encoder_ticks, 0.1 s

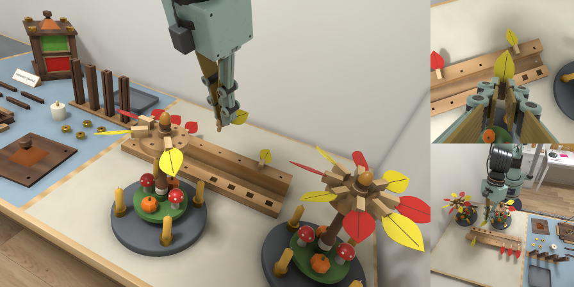R joints 2 20 113 -20 26 42, 787 -75 236, 35 -16 -92, -45 -89 -1, 11. Torso joints 18. Camera 303 -232 512, 77 26 -58, 42 -90 15
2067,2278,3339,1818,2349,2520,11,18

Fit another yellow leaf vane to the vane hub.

2031,2236,3353,1766,2434,2705,0,18
